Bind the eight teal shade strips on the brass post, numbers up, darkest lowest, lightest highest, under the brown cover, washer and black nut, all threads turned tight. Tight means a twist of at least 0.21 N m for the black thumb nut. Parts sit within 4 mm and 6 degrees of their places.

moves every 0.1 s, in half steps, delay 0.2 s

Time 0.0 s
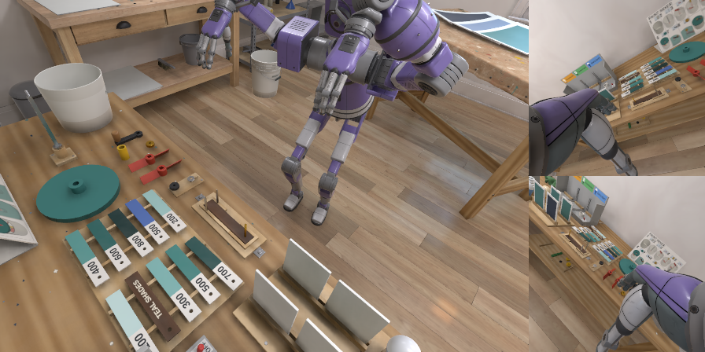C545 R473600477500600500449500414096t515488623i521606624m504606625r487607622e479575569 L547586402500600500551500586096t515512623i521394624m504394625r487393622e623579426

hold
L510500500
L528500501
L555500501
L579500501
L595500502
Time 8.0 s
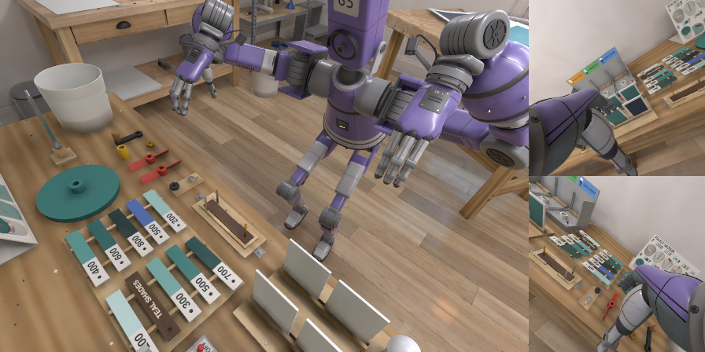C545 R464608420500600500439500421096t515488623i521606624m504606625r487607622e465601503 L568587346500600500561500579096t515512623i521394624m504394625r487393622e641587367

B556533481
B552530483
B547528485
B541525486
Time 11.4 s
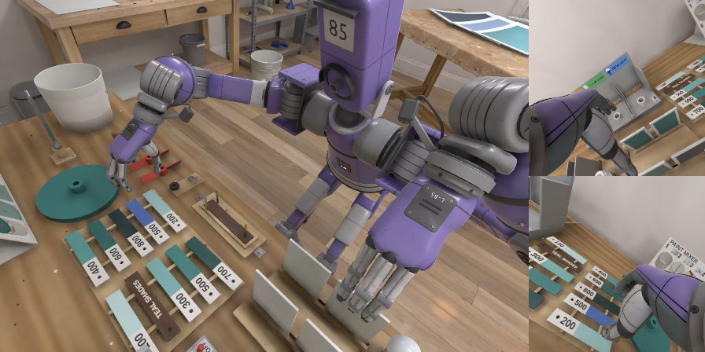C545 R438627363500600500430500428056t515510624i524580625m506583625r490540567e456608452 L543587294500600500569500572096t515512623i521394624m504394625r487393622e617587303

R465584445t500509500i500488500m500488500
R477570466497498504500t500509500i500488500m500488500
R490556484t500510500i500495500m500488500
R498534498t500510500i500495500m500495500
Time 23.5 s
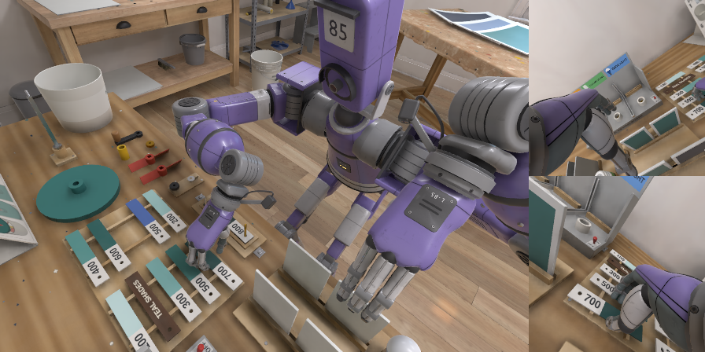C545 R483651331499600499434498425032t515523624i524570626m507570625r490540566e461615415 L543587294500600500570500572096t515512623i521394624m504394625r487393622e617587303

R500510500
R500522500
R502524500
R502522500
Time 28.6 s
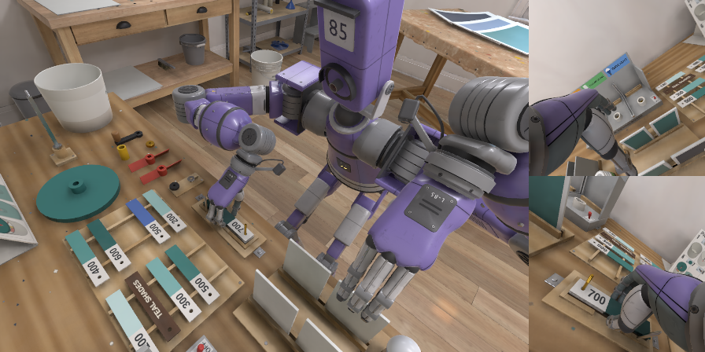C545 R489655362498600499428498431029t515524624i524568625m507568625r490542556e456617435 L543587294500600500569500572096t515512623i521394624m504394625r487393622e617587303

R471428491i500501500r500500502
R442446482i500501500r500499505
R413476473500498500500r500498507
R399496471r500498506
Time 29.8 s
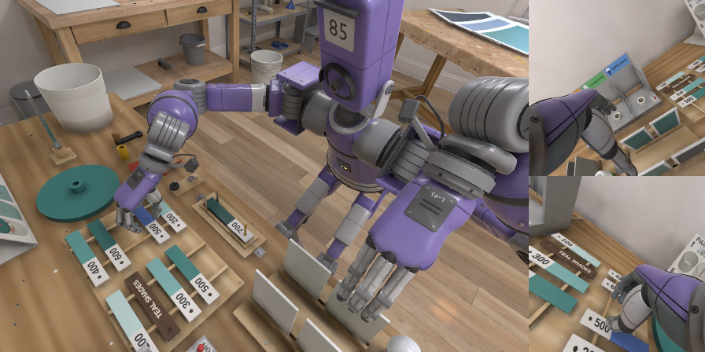C545 R440643347499600499429499429032t515523624i524570625m507570625r490540566e456614439 L543587294500600500569500572096t515512623i521394624m504394625r487393622e617587303

R415524474
R444530483
R477532492
R494522499
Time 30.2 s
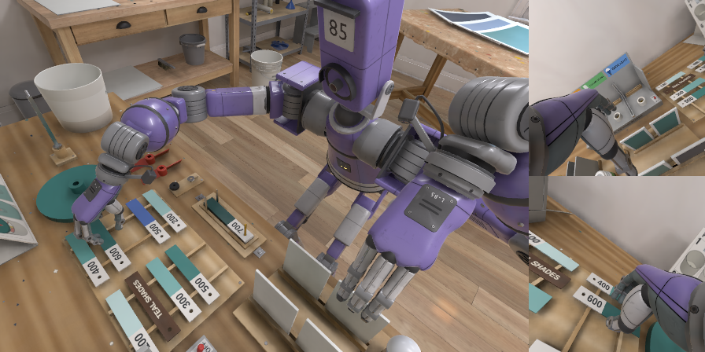C545 R421647341500600499429499429032t515523624i524570625m507570625r490540566e457615432 L543587294500600500569500572096t515512623i521394624m504394625r487393622e617587303

hold
R500502500
hold
hold
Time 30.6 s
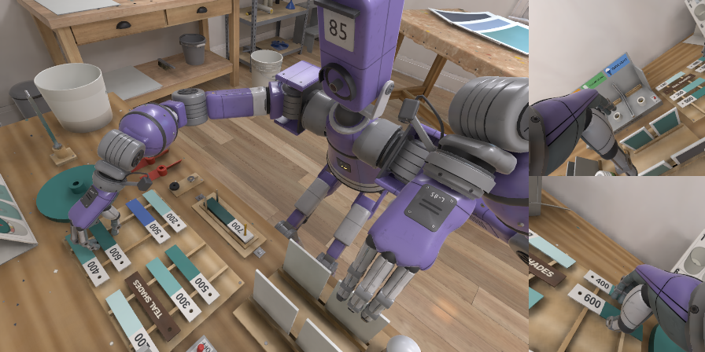C545 R419651341499600498429498429032t515523624i524570625m507570625r490540566e457617431 L543587294500600500569500572096t515512623i521394624m504394625r487393622e617587303

hold
R502510500
R502522500
R500526500
R500522500
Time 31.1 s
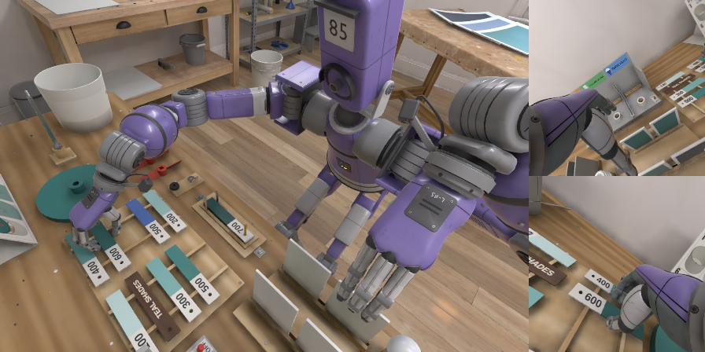C545 R419652341499600498429498429032t515523624i524570625m507570625r490540566e457617431 L543587294500600500569500572096t515512623i521394624m504394625r487393622e617587303

R500512500
hold
hold
Rt500506500i500495500m500495500
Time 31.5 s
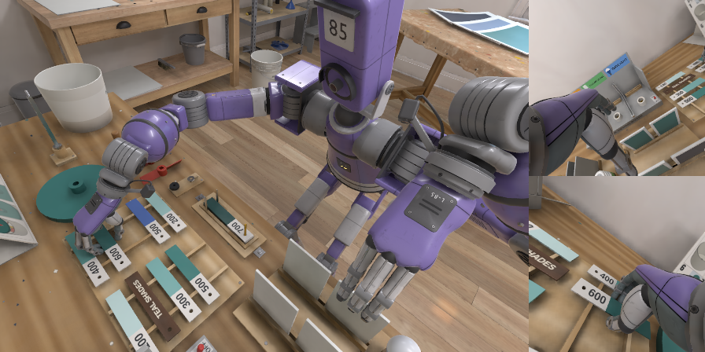C545 R420656341499600498429498429032t515523624i524570625m507570625r490540566e457619431 L543587294500600500569500572096t515512623i521394624m504394625r487393622e617587303

hold
hold
Rt501504499i499499500m500499500
Rt501511497i499496499m499496498r500500498
Rt502517495i499493498m499493497r500500497
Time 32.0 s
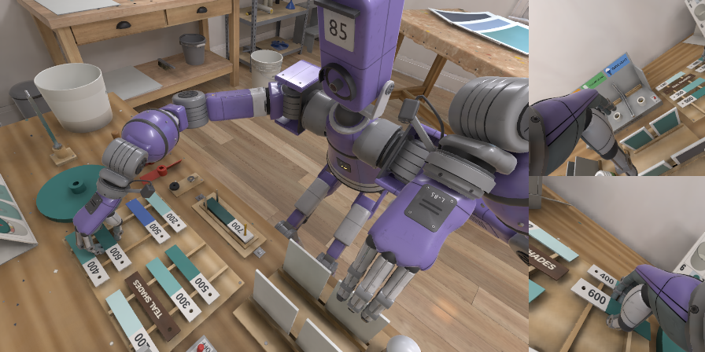C545 R419656341499600498429498429027t515525625i524567626m507567626r490540566e457619431 L543587294500600500569500572096t515512623i521394624m504394625r487393622e617587303

R500490500t502518495i499492498m499492497
R500470500t501518495i499491497m500491497r500500497
R515452505r500500497e497470506
R544442514e496470522
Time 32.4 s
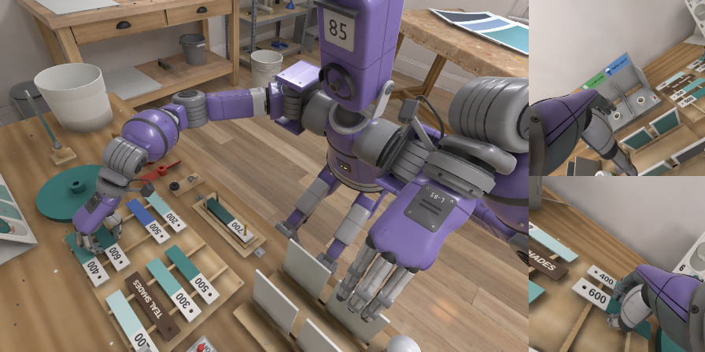C545 R419655341499600498429498429025t515527624i524567626m506567625r490540563e457619431 L543587294500600500569500572096t515512623i521394624m504394625r487393622e617587303

R571452522i499491498r500500497
R593470528
R603484529r500501497
R608488532
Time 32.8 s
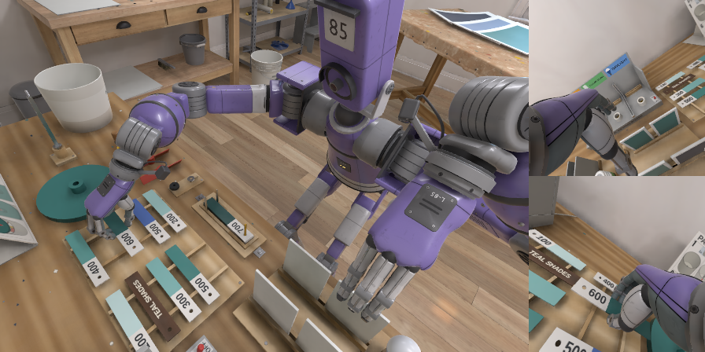C545 R431644344498600498429497429025t514527624i524567625m507567625r490540560e456614435 L543586294500600500570500572096t515512623i521394624m504394625r487393622e617587303

R606488532
R606488530r500501498
R608490532
R608492532
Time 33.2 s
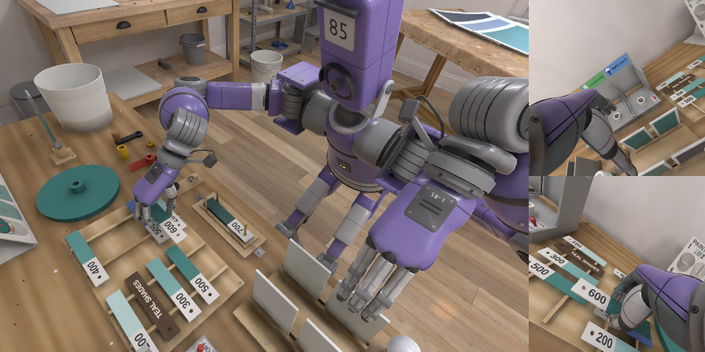C545 R454641351498600498429497429025t514527624i524567625m507567625r490541557e456613441 L543587294500600500569500572096t515512623i521394624m504394625r487393622e617587303

R605496530
R603504527e500488474
R585510524
R562510518
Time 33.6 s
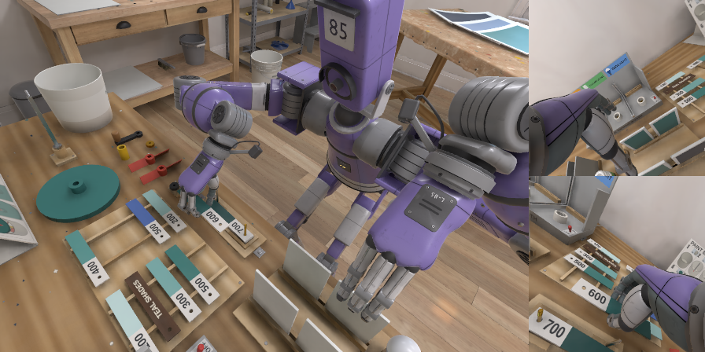C545 R477640358498600498429497429025t514527624i524567625m507567625r490542556e456611440 L543587294500600500569500572096t515512623i521394624m504394625r487393622e617587303

R537506510
hold
hold
hold
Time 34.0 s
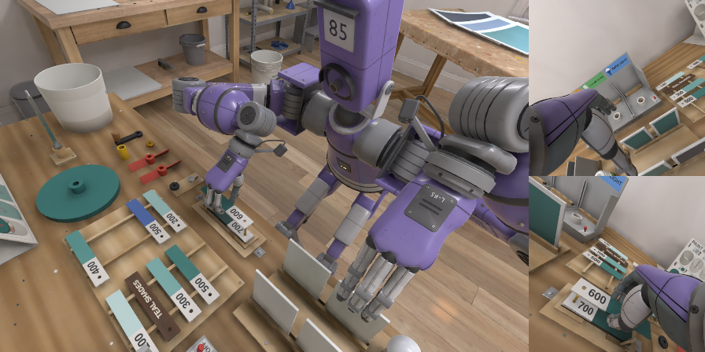C545 R488641362498600498429497429025t514527624i524567625m507567625r490542556e456610435 L543587294500600500569500572096t515512623i521394624m504394625r487393622e617587303

R502504500
R504508501
R502512500
R500518500
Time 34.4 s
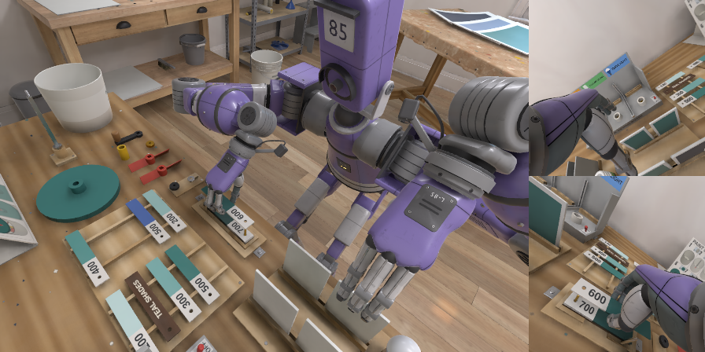C545 R489642362499600498429498429025t514527624i524567625m507567625r490542556e456610435 L543587294500600500570500572096t515512623i521394624m504394625r487393622e617587303

R500528500
R500536500
R500538500
R500536500
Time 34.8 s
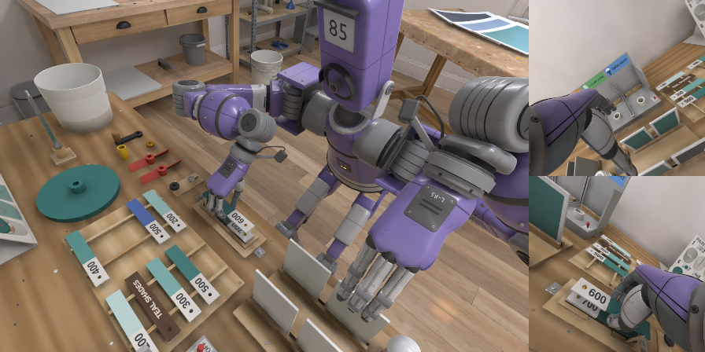C545 R489647362499600498429498429025t514527624i524567625m507567625r490542556e456613435 L543587294500600500569500572096t515512623i521394624m504394625r487393622e617587303

R500528500
R500518500
R500508500
hold
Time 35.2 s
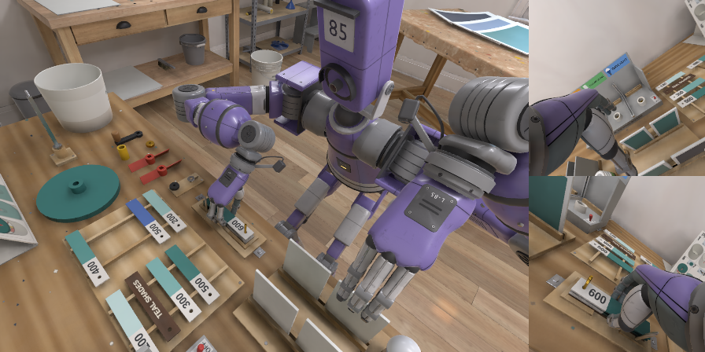C545 R489654362499600498429498429025t514527624i524567625m507567625r490542556e456617436 L543587294500600500569500572096t515512623i521394624m504394625r487393622e617587303

hold
R500502500t501509498i499496499m500495498
Rt499500500i500499500m500499500
Rt500499500i500501500m500501500
R500496500t500499500i500502500m500502500
R500484500t500499500i500503500m500503500
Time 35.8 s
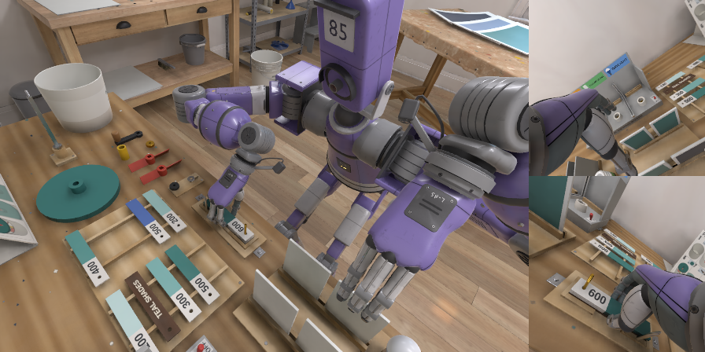C545 R489655362499600498429498429027t514526625i524567625m507567625r490542556e456618436 L543587294500600500569500572096t515512623i521394624m504394625r487393622e617587303

R500466498t500498500
R497444491
R491434480r500499504
R477448454r500498506
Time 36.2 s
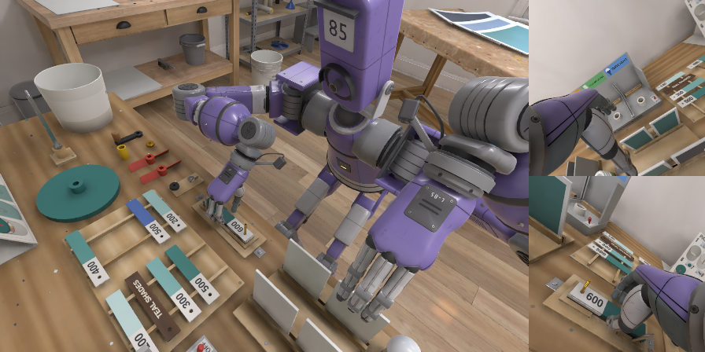C545 R489648361499600498429498429032t514524625i524570626m507571625r490542556e456614434 L543587294500600500569500572096t515512623i521394624m504394625r487393622e617587303

R467472430t501500500r500498508
R462492414
R460508412500500502500r500500504
R458518414
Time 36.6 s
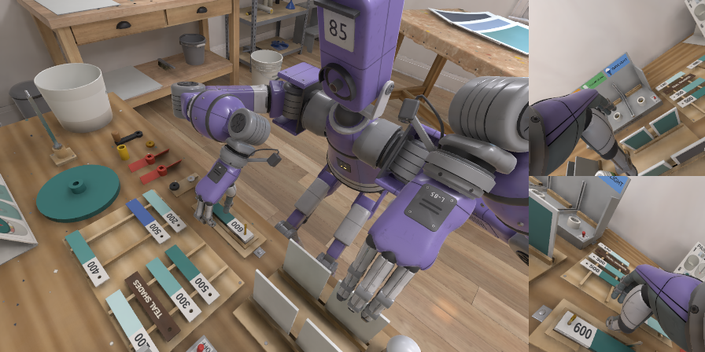C545 R484640350499600499429499429032t515523625i524571626m507571625r490540563e457610429 L543587294500600500569500572096t515512623i521394624m504394625r487393622e617587303

R459524416
R464530423r500500501
R470534434
R481536458
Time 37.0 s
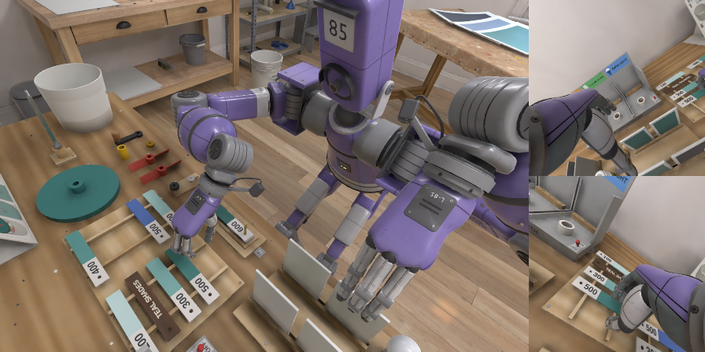C545 R475644331499600499429499429032t515523625i524571626m507571625r490540565e460612417 L543587294500600500569500572096t515512623i521394624m504394625r487393622e617587303

R490532484
R496520497
hold
hold
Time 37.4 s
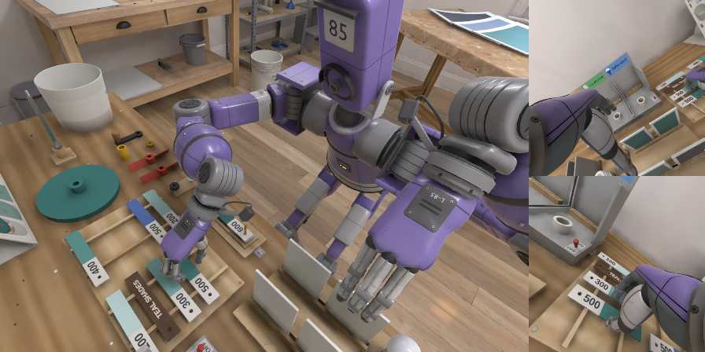C545 R471651324498600499429498429032t515523625i524571626m507571625r490540566e462615412 L543587294500600500570500572096t515512623i521394624m504394625r487393622e617587303

hold
R500510500
R502522500
R502526500
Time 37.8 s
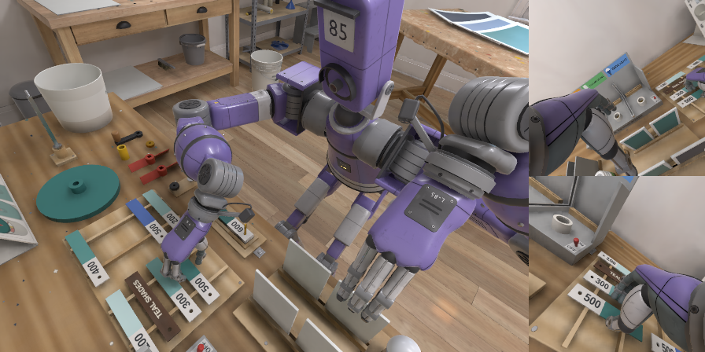C545 R471651324498600498429498429032t515523625i524571626m507571625r490540566e462616412 L543587294500600500569500572096t515512623i521394624m504394625r487393622e617587303

R500522500
R500512502
R500504502
Rm499500500
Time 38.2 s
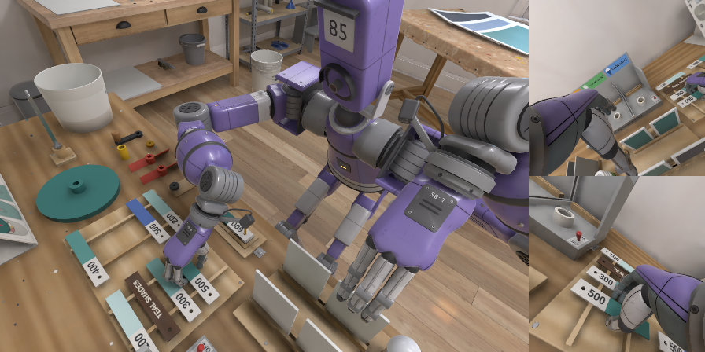C545 R472656324498600498429498429032t515523625i524571626m507570625r490540566e462618413 L543587294500600500569500572096t515512623i521394624m504394625r487393622e617587303

hold
Rt500503500i500497500m500497500
Rt500506500i500494500m500495500
hold
Rt500501500i500499500m500499500
Rt501508498i499497499m500497499r500500499
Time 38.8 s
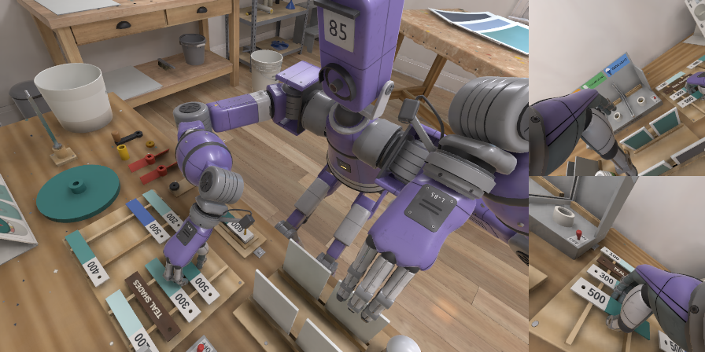C545 R471656324498600498429498429028t515525625i524568626m506568625r490540566e462618413 L543587294500600500569500572096t515512623i521394624m504394625r487393622e617587303

Rt501514496i499494498m500494498r500500497
R500498500t502519495i499491498m500492497
R500484500t501517495r500500497
R502466502t501518495i499490497m499490496r500500497
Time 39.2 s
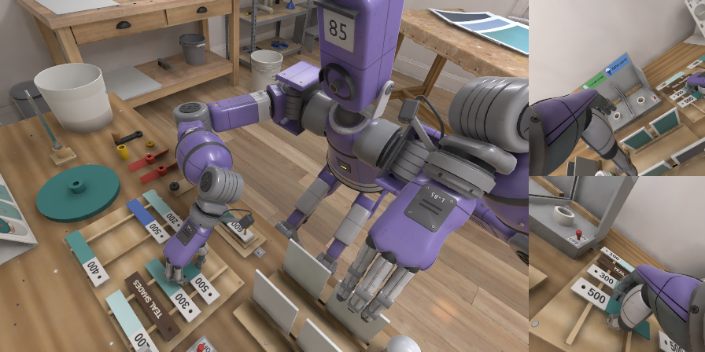C545 R471656324498600499429498429026t515527624i524567626m506567626r490540564e462618413 L543587294500600500569500572096t515512623i521394624m504394625r487393622e617587303

R509448520
R520438540m499491497r500500497
R530450564
R537466583t502518495r500501497
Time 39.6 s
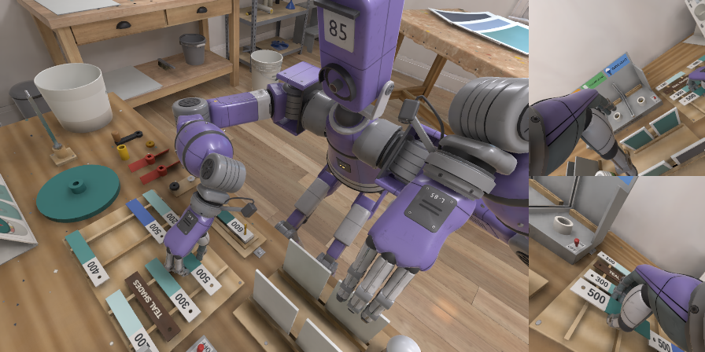C545 R473647327498600498429497429025t515527624i524567625m506567625r490540561e461615413 L543587294500600500569500572096t515512623i521394624m504394625r487393622e617587303

R541478592e485484554
R541486592e487486555
R540496590r500501498e489492553
R537506581
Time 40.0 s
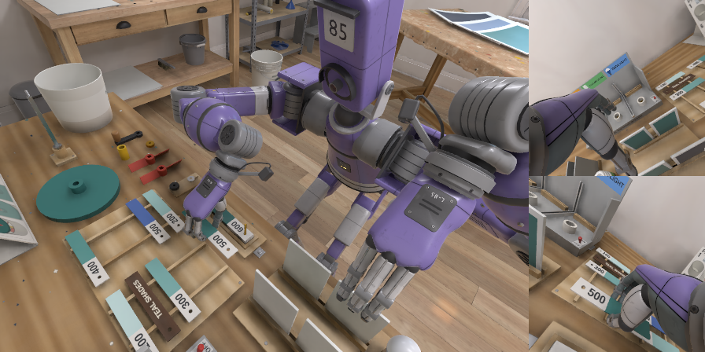C545 R481640345498600498429497429025t515527624i524567625m506567625r490541558e458611423 L543587294500600500570500572096t515512623i521394624m504394625r487393622e617587303

R527508559
R518508539r500501499
R509506520
R503502507
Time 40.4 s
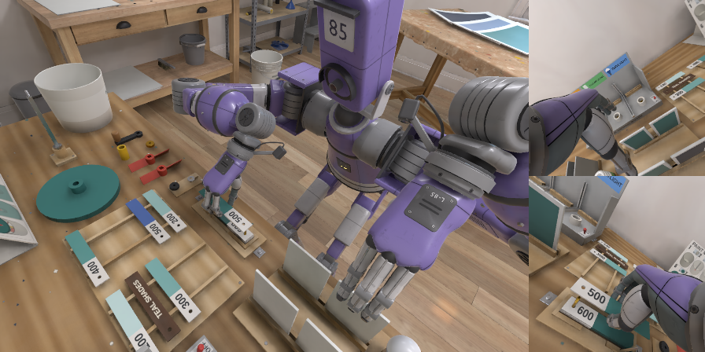C545 R488641360498600498429497429025t515527624i524567625m506567625r490542556e456610433 L543587294500600500569500572096t515512623i521394624m504394625r487393622e617587303

hold
hold
R500504500
R502506500
R502512500
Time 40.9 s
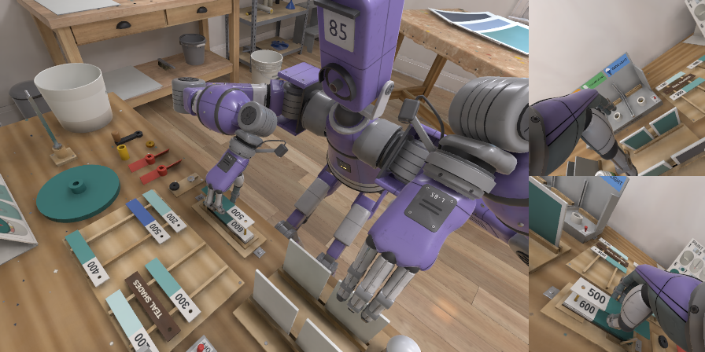C545 R488641362498600498429498429025t515527624i524567625m506567625r490543556e456610435 L543587294500600500569500572096t515512623i521394624m504394625r487393622e617587303

R500518500
R500528500
R500534500
R500534500
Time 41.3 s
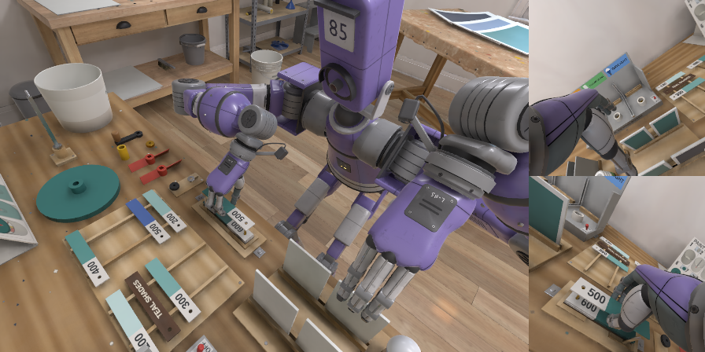C545 R489644362498600499429498429025t515527624i524567625m506567625r490543556e456611435 L543587294500600500569500572096t515512623i521394624m504394625r487393622e617587303

R500532500
R500524500
R500514500
R500508500
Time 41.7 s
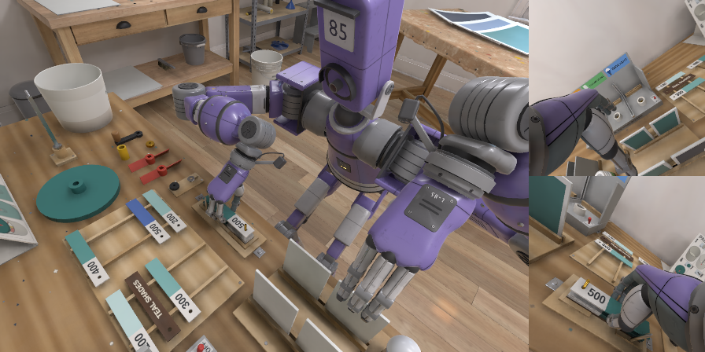C545 R489651362498600499429498429025t515527624i524567625m506567625r490543556e456616435 L543587294500600500569500572096t515512623i521394624m504394625r487393622e617587303

hold
hold
hold
Rt501509498i499495499m500495499
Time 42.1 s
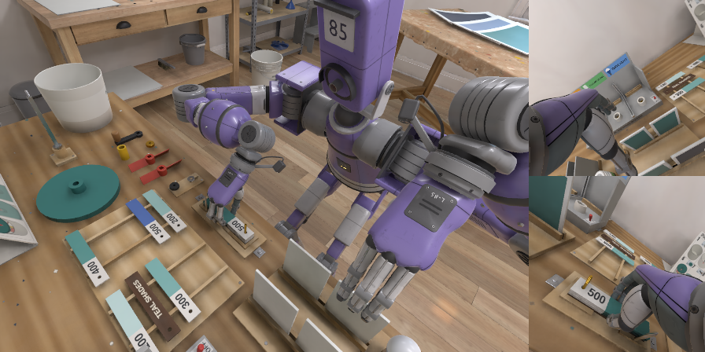C545 R489653362498600498429498429025t515527624i524567625m506567625r490543556e456617436 L543587294500600500569500572096t515512623i521394624m504394625r487393622e617587303

R500502500t500499500i500499500m500499500
Ri500501500m500501500
R500496500t500499500i500502500m500502500
R500480500t500499500i500503500m500503500
R498462500t500498500
R485444495
